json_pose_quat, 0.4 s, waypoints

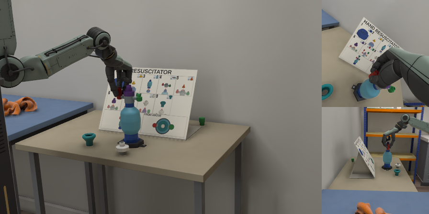R 495 -150 980, 5 0 -100, 100 -7 5, 10, tips 21 38 149, 30 66 149, 7 68 148, -13 51 67. Base. Camera -890 -992 1328, 87 42 -25, 42 -91 -4
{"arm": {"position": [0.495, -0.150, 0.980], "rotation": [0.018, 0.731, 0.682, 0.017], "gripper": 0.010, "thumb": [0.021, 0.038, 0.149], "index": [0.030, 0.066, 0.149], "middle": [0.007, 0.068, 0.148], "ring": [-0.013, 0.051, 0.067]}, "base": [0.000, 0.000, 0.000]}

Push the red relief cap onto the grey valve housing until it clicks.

{"arm": {"gripper": 0.000, "thumb": [0.021, 0.053, 0.144], "index": [0.029, 0.061, 0.147], "middle": [0.007, 0.064, 0.147]}}
